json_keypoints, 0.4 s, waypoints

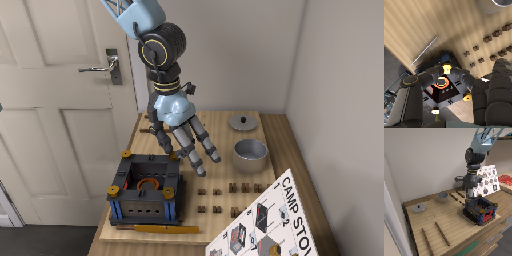R 633 111 143, 3 -2 -100, 75 -67 4, 12, tips 0 -21 175, 30 112 168, 0 15 176, -30 109 169. Base. Camera 646 -483 634, 5 81 -58, 100 -7 -2
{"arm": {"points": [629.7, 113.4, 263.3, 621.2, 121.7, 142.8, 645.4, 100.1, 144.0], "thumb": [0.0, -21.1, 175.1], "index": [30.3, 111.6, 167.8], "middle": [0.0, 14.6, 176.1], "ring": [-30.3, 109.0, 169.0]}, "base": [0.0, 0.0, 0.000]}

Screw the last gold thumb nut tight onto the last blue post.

{"arm": {"points": [633.3, 116.6, 260.4, 633.3, 122.0, 140.1, 634.3, 102.0, 140.9], "thumb": [0.0, -15.1, 173.9], "index": [30.3, 114.0, 165.4], "middle": [0.0, 8.8, 174.6], "ring": [-30.3, 106.9, 169.8]}, "base": [-0.1, 0.0, 0.000]}
